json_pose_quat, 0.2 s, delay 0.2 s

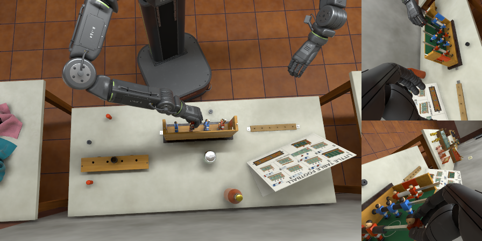R 512 -115 872, 33 -7 -94, 28 96 2, 10, tips 13 26 104, 18 48 105, 3 49 105, -10 45 103, -23 44 92. L 502 321 990, 33 9 -94, -26 97 0, 50, tips 13 -8 105, 18 -71 105, 3 -71 105, -11 -71 102, -23 -73 92. Base. Camera 707 -250 1946, -20 8 -98, 40 92 0
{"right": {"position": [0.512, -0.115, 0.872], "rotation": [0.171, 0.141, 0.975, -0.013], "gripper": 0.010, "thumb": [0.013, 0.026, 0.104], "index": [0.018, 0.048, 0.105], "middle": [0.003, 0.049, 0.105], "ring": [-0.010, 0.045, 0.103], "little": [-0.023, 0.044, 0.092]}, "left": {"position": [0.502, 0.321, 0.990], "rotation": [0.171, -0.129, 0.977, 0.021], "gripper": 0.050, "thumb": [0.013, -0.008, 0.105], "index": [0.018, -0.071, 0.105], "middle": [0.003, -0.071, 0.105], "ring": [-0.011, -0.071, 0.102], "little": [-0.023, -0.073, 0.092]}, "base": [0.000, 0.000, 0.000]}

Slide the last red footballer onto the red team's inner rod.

{"right": {"position": [0.510, -0.115, 0.852], "rotation": [0.326, 0.145, 0.933, -0.048], "gripper": 0.000, "thumb": [0.015, 0.038, 0.101], "index": [0.017, 0.040, 0.102], "middle": [0.004, 0.044, 0.103], "ring": [-0.010, 0.042, 0.102]}, "left": {"rotation": [0.171, -0.130, 0.976, 0.021], "gripper": 0.051, "thumb": [0.012, -0.008, 0.105], "index": [0.018, -0.071, 0.106], "middle": [0.004, -0.070, 0.105]}}
